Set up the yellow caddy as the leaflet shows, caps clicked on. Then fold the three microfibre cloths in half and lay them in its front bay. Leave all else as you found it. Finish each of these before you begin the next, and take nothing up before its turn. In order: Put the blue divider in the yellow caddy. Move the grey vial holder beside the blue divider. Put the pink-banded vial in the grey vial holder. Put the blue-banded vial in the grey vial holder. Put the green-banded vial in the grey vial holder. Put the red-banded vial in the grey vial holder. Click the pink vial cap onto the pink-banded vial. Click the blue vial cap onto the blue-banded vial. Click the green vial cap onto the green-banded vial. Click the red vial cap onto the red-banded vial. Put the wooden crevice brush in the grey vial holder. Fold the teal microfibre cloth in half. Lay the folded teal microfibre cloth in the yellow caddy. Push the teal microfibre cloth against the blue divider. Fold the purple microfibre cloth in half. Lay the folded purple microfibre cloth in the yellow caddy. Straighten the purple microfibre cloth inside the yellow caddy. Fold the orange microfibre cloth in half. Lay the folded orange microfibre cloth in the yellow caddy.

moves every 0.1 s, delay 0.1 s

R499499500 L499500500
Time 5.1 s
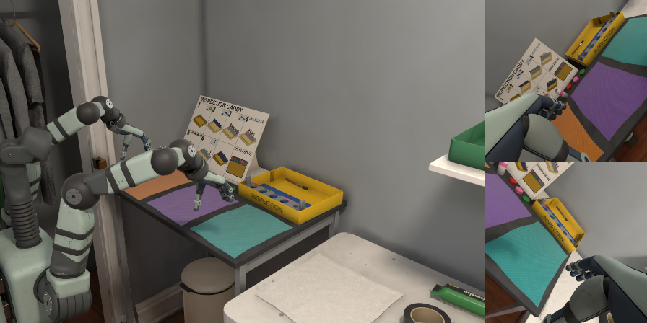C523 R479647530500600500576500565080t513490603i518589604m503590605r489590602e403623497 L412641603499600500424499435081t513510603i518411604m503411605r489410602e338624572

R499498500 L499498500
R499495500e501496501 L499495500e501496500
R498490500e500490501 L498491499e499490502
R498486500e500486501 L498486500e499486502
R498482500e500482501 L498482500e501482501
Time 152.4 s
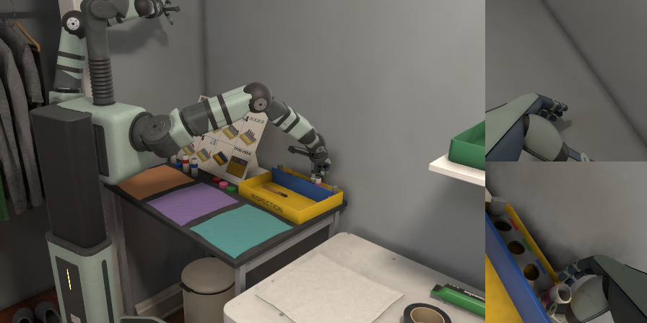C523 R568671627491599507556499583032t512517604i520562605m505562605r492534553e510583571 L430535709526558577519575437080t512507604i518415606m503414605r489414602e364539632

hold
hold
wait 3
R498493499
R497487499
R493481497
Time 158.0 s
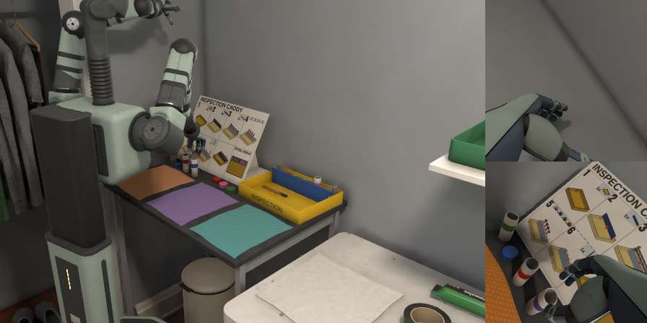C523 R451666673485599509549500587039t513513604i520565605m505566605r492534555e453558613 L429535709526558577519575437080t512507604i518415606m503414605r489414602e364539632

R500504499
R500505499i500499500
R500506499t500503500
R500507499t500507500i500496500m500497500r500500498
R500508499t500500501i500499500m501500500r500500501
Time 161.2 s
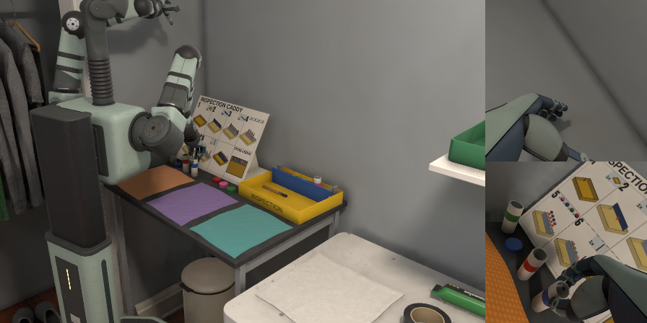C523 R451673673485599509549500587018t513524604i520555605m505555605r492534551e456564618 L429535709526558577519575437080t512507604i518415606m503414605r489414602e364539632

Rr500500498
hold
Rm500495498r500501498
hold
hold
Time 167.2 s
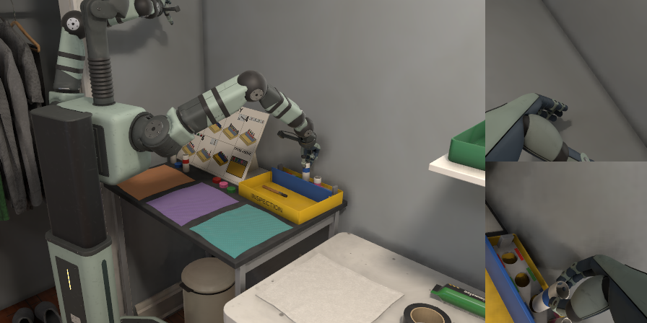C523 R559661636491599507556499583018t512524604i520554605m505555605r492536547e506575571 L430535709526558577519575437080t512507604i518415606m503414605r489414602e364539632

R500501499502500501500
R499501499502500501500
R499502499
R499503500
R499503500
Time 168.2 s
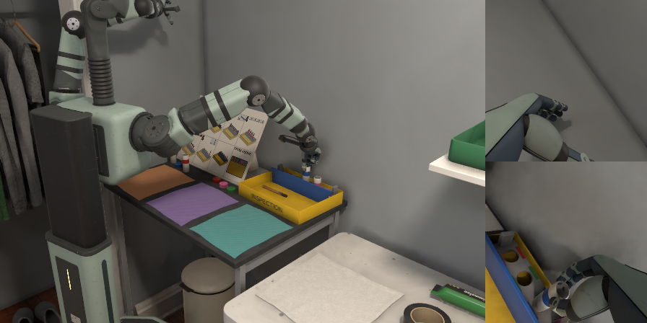C523 R560665636489599510556498583018t512524604i520554605m505555605r492536547e508578570 L430535709526558577519575437080t512507604i518415606m503414605r489414602e364539632

R498503500
R498503499
R499503499
R499503499
R498503500
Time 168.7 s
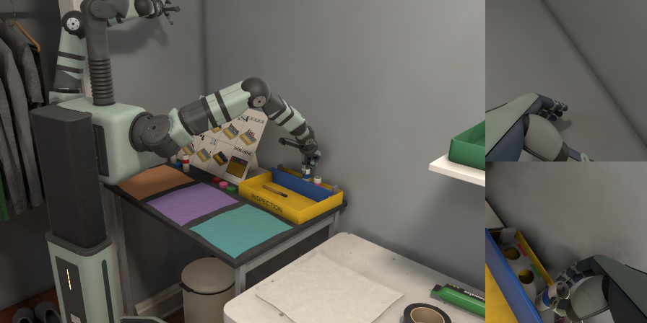C523 R560667636489599510556498583018t512524604i520554605m505555605r492536547e509579570 L430535709526558577519575437080t512507604i518415606m503414605r489414602e364539632

R498503500
R498503500
R499503499
R499503499
R499503500
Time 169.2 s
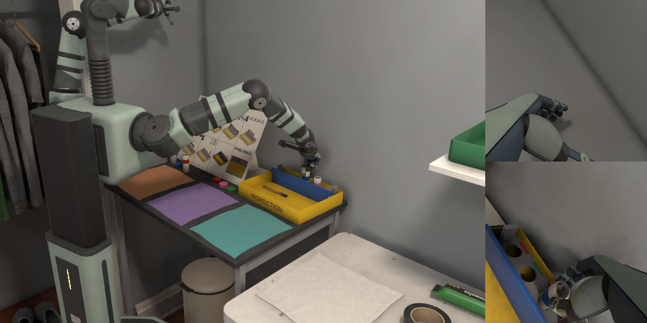C523 R560669636489599510556498583018t512524604i520554605m505555605r492536547e509581571 L430535709526558577519575437080t512507604i518415606m503414605r489414602e364539632

R498503500
R498503499
R498503499
R499503499
R499503500
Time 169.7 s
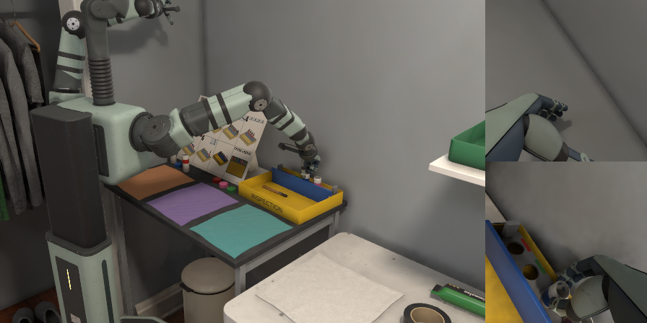C523 R559672636489599510556498583018t512524604i520554605m505555605r492536547e510582571 L430535709526558577519575437080t512507604i518415606m503414605r489414602e364539632

R498498500
R498498499
hold
hold
hold
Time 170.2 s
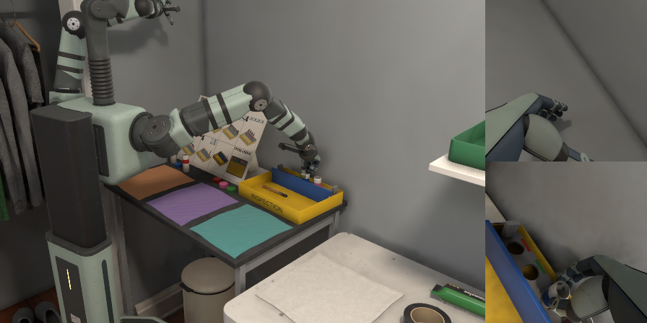C523 R559672636489599510556498583018t512524604i520554605m505554605r492536547e510582571 L430535709526558577519575437080t512507604i518415606m503414605r489414602e364539632

hold
R499499500t500505499i500497499m500498499
Rt500501500i500499500m500499500
Rt500499500i500501500m500501500
hold
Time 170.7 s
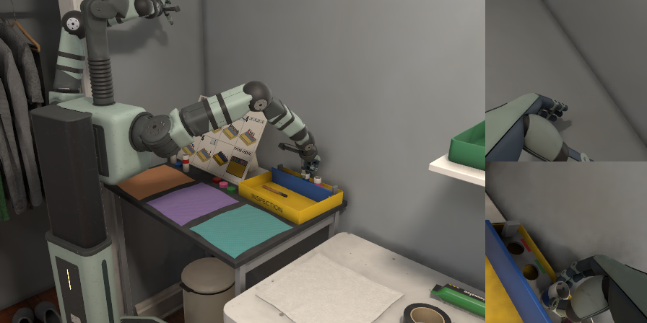C523 R559671636489599510556498583020t512522604i520555605m505555605r492536547e510582571 L430535709526558577519575437080t512507604i518415606m503414605r489414602e364539632

Rt500499500i500501500m500501500
Ri500502500m500501500
Rt500496500i500505500m500505500
Rt500494500i500506500m500506500r500499504
Rt500495500i500505500r500498505
Rr500498507
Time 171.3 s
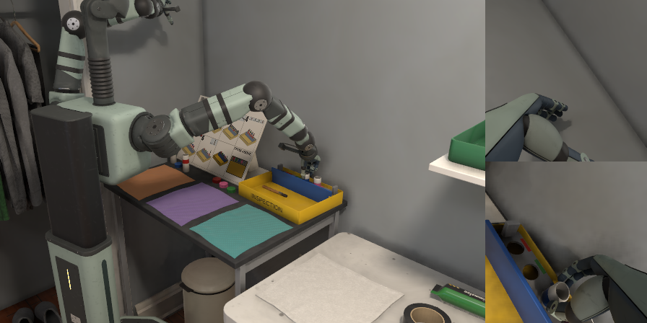C523 R560672636489599510556498583030t512518604i520561605m505561605r492535549e510582571 L430535709526558577519575437080t512507604i518415606m503414605r489414602e364539632

hold
Rr500500503
Rr500500502
hold
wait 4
R498493499
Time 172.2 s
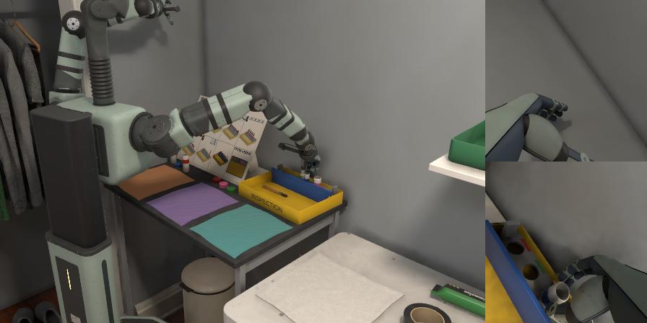C523 R560672636489599510556498583033t512516604i520562605m505562605r492534555e510582571 L430535709526558577519575437080t512507604i518415606m503414605r489414602e364539632

R497487498
R493481497
R487477496m500501500
R479478497500499500500
R472482500500498501500i500501500
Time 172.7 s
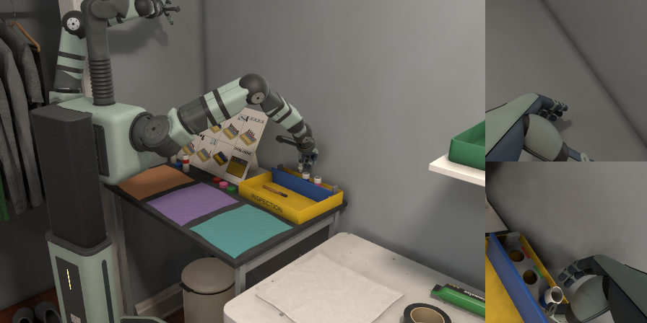C523 R556663635489599510556497583034t512516604i520562605m505563605r492534555e507576569 L430535709526558577519575437080t512507604i518415606m503414605r489414602e364539632

R467489504500497501500
R464494507500497501500t501499500
R462496508500497501500
R461496509500497501500t500499500i500501500m500501500
R462497509500496501500t500499500
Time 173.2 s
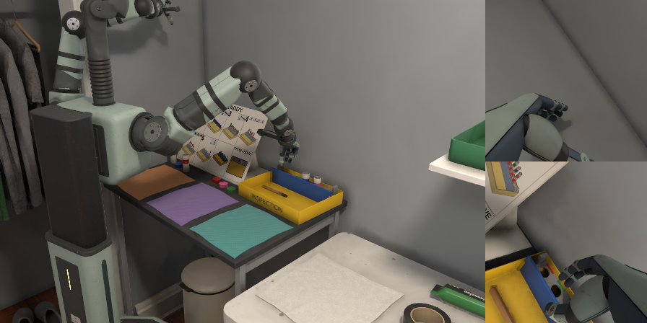C523 R537659638487599510552498586035t513515604i520563605m505563605r492534555e502567566 L430535709526558577519575437080t512507604i518415606m503414605r489414602e364539632

R462496509500496501500
R462496509500497501500
R462496509500497500500t500499500i500501500m500501500
R461497509500496501500
R462497509500496501500t500499500
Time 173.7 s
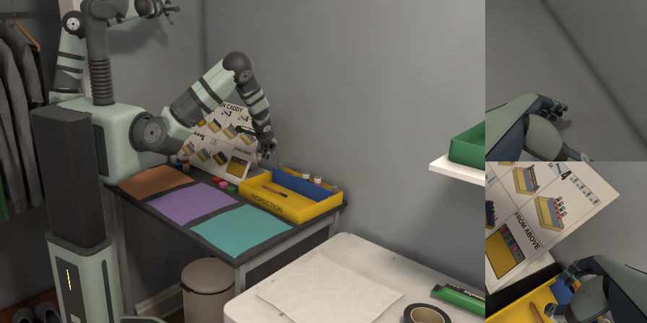C523 R517658642485599509546499589037t513515604i520564605m505564605r492534555e497561569 L430535709526558577519575437080t512507604i518415606m503414605r489414602e364539632

R462496509500497501500e493494508
R462496509500497501500t500499500
R462496509500496501500
R463497509500496500500i500501500m500501500
R463498511500497500500
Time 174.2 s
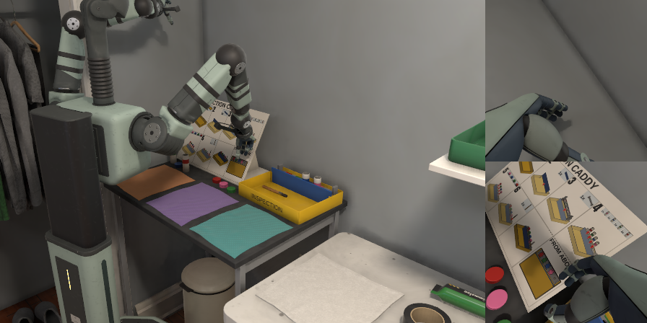C523 R497656647483598507540500592038t513514604i520565605m505565605r492534555e492557574 L430535709526558577519575437080t512507604i518415606m503414605r489414602e364539632

R464498514500498501500
R466499518
R468500521
R468501523501500500500
R468501523
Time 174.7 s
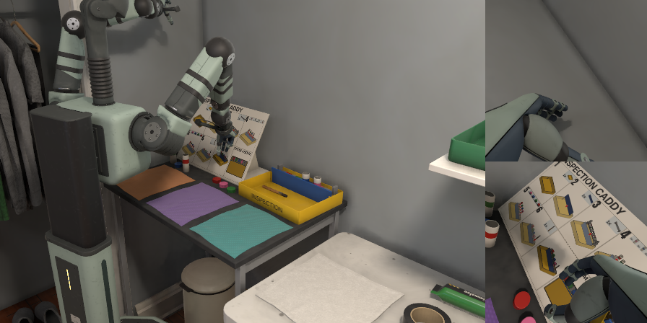C523 R478656657482598507538500593039t512513604i520566605m505566605r492534555e483553586 L430535709526558577519575437080t512507604i518415606m503414605r489414602e364539632

R469501523
R469501522
R469500522
R469501522
R469501522
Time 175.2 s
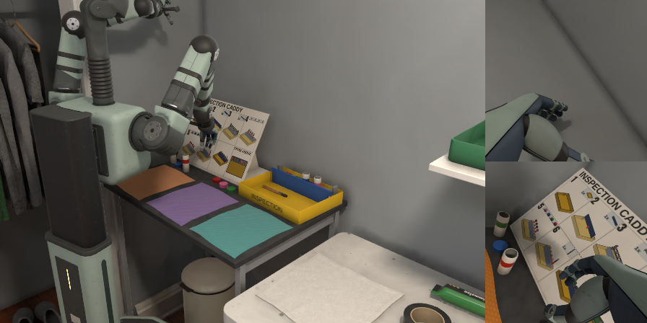C523 R461657669482598507538500593039t512513604i520566605m505566605r492534555e471554600 L430535709526558577519575437080t512507604i518415606m503414605r489414602e364539632

R469501523
R470502524
R472502524
R473504525
R475505527
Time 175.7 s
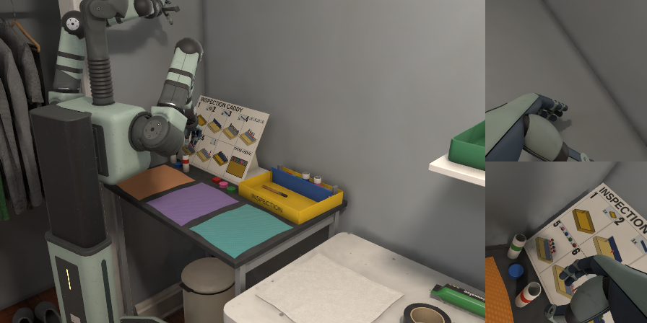C523 R445659682482598507538501592039t512513604i520566605m505566605r492534555e458557611 L429535710526558577519575437080t512507604i518415606m503414605r489414602e364539632

R476506528e492521521
R476507529501500499500e500525521
R477507528e501528521
R477506527e499529520
R479505524e498528518
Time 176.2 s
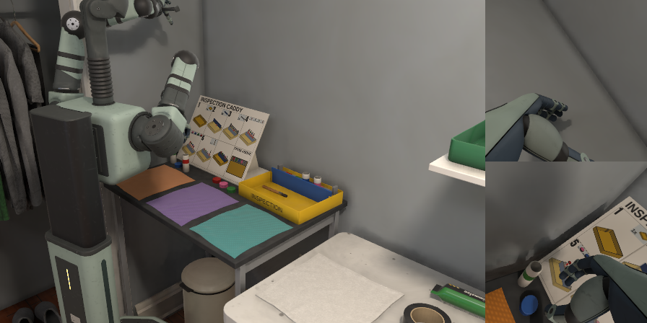C523 R432663698483598507538500592039t513513604i520566605m505566605r492534555e453569622 L429535710526558577519575437080t512507604i518415606m503414605r489414602e364539632

R482505521e497526515
R486504516e496521511
R490502510e496515507
R495500504
hold
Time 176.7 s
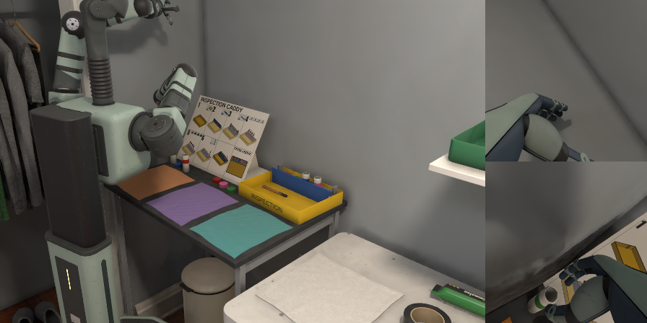C523 R424665708483598507538500592039t513513604i520566605m505566605r492534555e451580629 L429535710526558577519575437080t512507604i518415606m503414605r489414602e364539632

hold
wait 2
R501500499
R502500499
hold
hold
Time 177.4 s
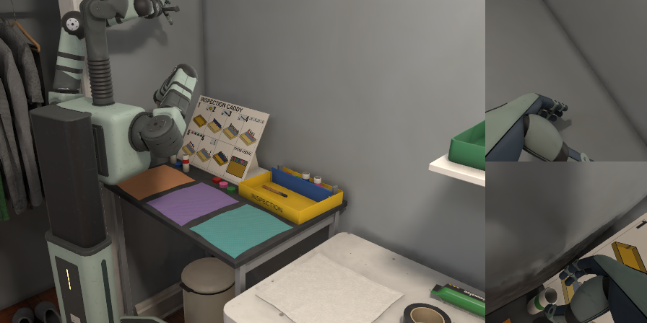C523 R424665708483598507538500592039t513513604i520566605m505566605r492534555e451581629 L429535710526558577519575437080t512507604i518415606m503414605r489414602e364539632

hold
R500501498
R500502499e505506502
R500504500i500499500m500499500e506509503
R500505500t500501500m500498500e504509503
R500506500t500504500i500498500e502509503
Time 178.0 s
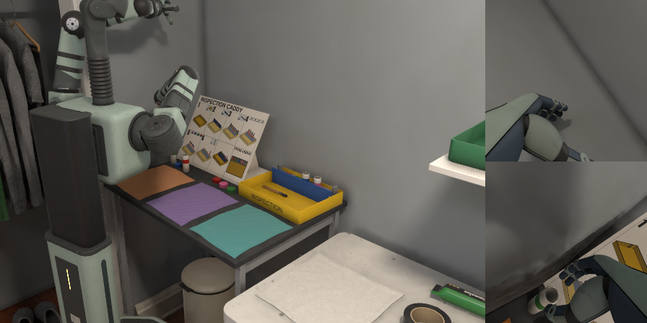C523 R424666708482598507538500592039t513513604i520565605m505566605r492534555e452583630 L429535710526558577519575437080t512507604i518415606m503414605r489414602e364539632

R500507500t500501500
R499507499t500503500i500498500m500499500
R499507498t500499500i500499500m501500500
R500507499t500499500e502509503
R500506499t500499500e504509502
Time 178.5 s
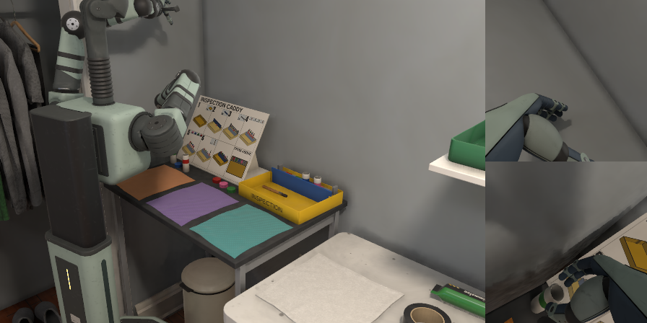C523 R424670708483598507538500592035t513516604i520563605m505564605r492534555e453586631 L429535710526558577519575437080t512507604i518415606m503414605r489414602e364539632

R500504499e502507502
R500502499m499500500e500503501
hold
R500500498
hold
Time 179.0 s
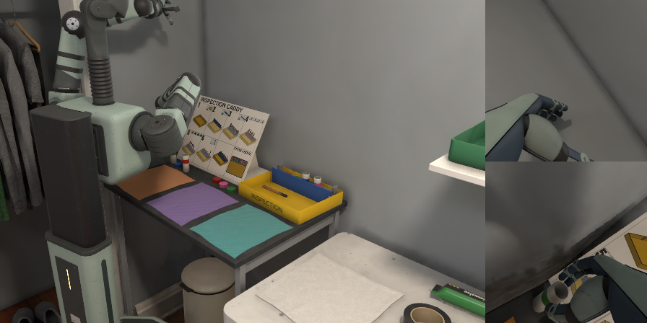C523 R424673708482598508538500592036t513515604i520563605m505564605r492534555e454588632 L429535710526558577519575437080t512507604i518415606m503414605r489414602e364539632

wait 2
Rt500503500i500496500m500497500
Rt500505500i500495500m500495500
Ri500495500
Rt500504500m500496500
Rt500503500i500498500m500498500
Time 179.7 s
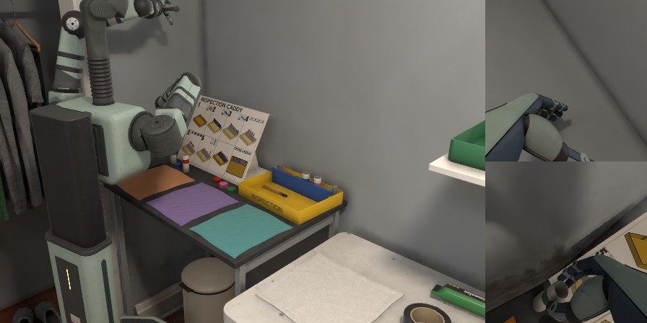C523 R424673708482598508538500592028t513519604i520559605m505560605r492534555e454589632 L429535710526558577519575437080t512507604i518415606m503414605r489414602e364539632

Rt500500501
Rt500503500i500496500m500497500
Rt500505500i500495500m500495500
Rt500506500
Rt500502500i499498500m501500500
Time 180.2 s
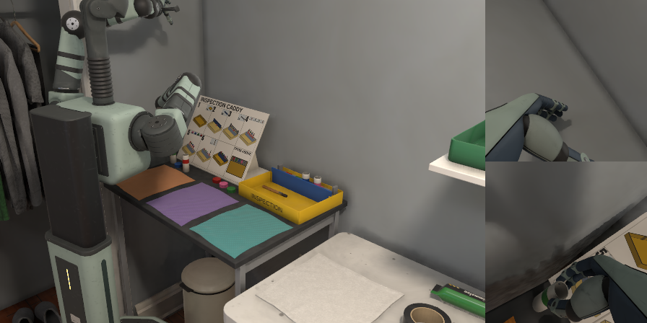C523 R424673708482598508538500592020t512522605i520555606m505555605r492534555e454588632 L429535710526558577519575437080t512507604i518415606m503414605r489414602e364539632

Rt501506498i499496499m500500499r500500499
Rt501511497i499494498m500497499r500500497
Rt501508498i499495498m500497499
Rt501509498i499493498m500496499
Rr500500498
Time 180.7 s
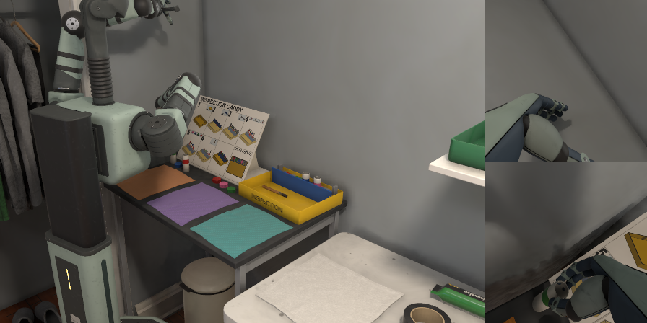C523 R424673708482598508538500592018t512523605i520555606m505554605r492534553e454588632 L429535710526558577519575437080t512507604i518415606m503414605r489414602e364539632

Rm500497499r500500498
Rt502509498r500500498
hold
Rr500500498
hold
hold
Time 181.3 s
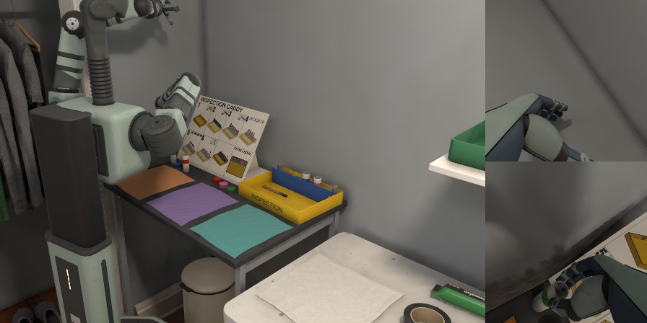C523 R424673708482598508538500592018t512523605i520554606m505554605r492534550e454589632 L429535710526558577519575437080t512507604i518415606m503414605r489414602e364539632

Rr500501499
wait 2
R500494498
R500488498r500501499
R501481497
R502476494
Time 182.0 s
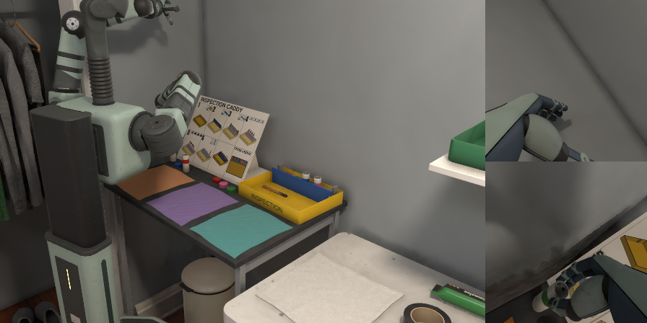C523 R424669708482598508538500592018t512523605i520554606m505554605r492535548e454587631 L429535710526558577519575437080t512507604i518415606m503414605r489414602e364539632

R507474488
R511474483
R515475480
R516476479
R517478478
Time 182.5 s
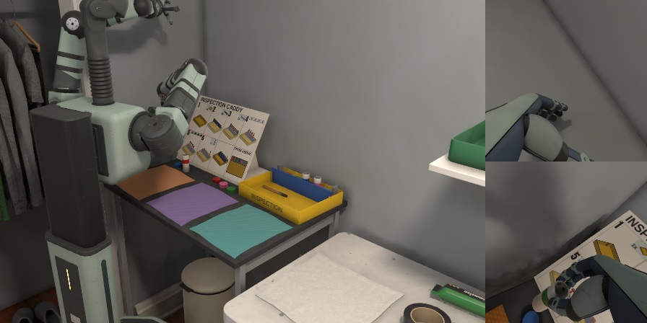C523 R429656701483598508538499592018t512523605i520554606m505553605r492535548e460576625 L429535710526558577519575437080t512507604i518415606m503414605r489414602e364539632

R517482477
R519488476
R522494474
R523498473
R523500473
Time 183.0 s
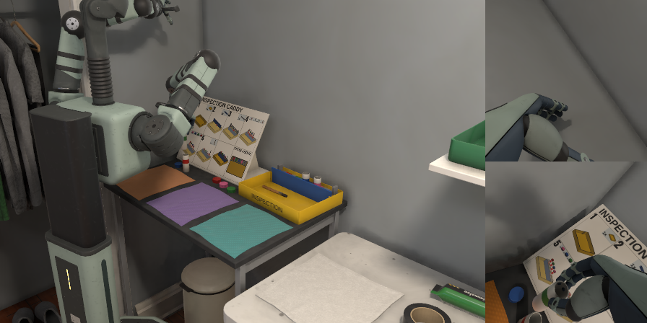C523 R440649688483598508538499592018t512523605i520554606m505553605r492535548e471567614 L429535710526558577519575437080t512507604i518415606m503414605r489414602e364539632

R523500473e526499479
R523499474
R523499473499500500500
R522500473
R523500474
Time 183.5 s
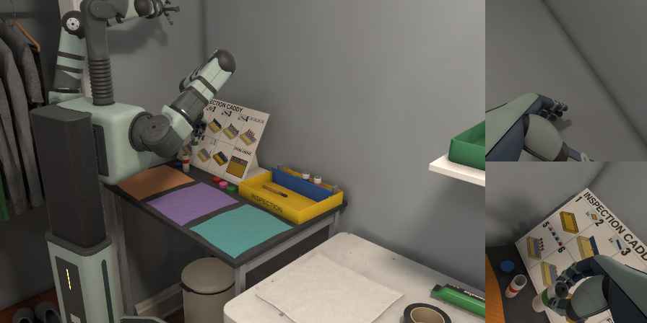C523 R454649674482598507538500592018t512523605i520554606m505553605r492535548e485565602 L430535709526558577519575437080t512507604i518415606m503414605r489414602e364539632

R524500475
R525500477
R527501478
R527501479t503509498
R527500479
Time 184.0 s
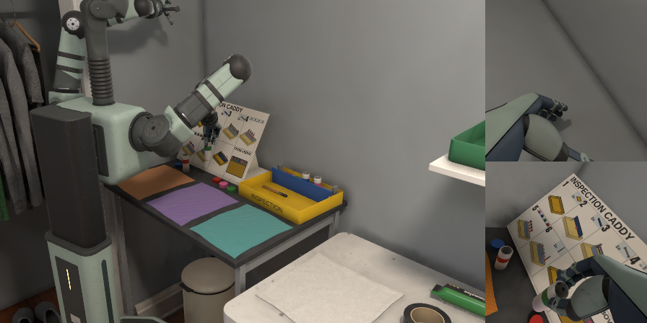C523 R468650661483598508538500592018t512523605i520554606m505553605r492535548e496566586 L430535709526558577519575437080t512507604i518415606m503414605r489414602e364539632

R527500479e520515466
R527500479e518517466
R527501478499500500500e514515466
R526501479
R527501480
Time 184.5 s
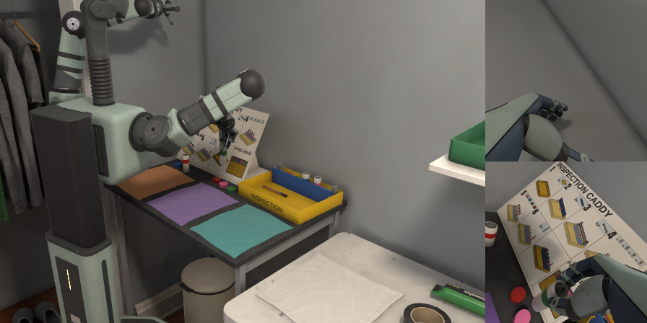C523 R484650650482598507538500592018t514523605i520554606m505553605r492535548e506573567 L430535709526558577519575437080t512507604i518415606m503414605r489414602e364539632

R527500482
R529499487500501500500
R531498492500503499500
R532498496499504499500
R533498498499504499500
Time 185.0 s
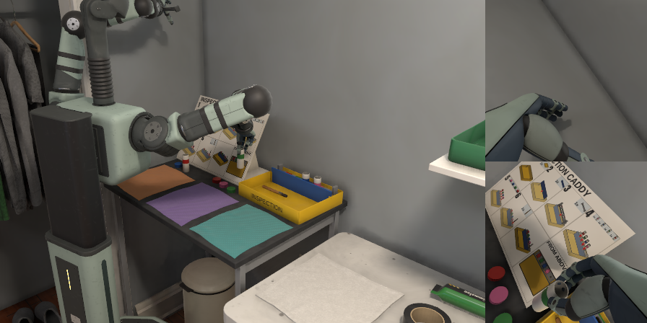C523 R501650643483598508541500591018t514523605i520554606m505553605r492535548e509581552 L430535709526558577519575437080t512507604i518415606m503414605r489414602e364539632

R533497498500504499500t500509498m500499500
R533497498500505498500
R533497498500505498500
R533497498500504499500
R533498498500504499500
